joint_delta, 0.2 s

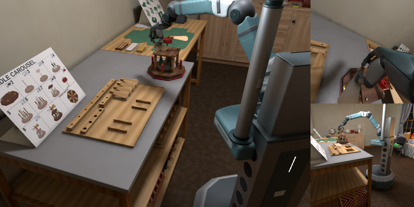R joints -33 29 75 39 6, 612 375 985, -2 6 -100, 89 46 1, 8, tips 18 31 107, 18 62 108, 7 45 63. Torso joints 474. Base. Camera -701 617 1486, 82 -15 -56, -18 -98 -1

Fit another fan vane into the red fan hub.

R547504464537505492t500510495i502489494m500500500 B500500500
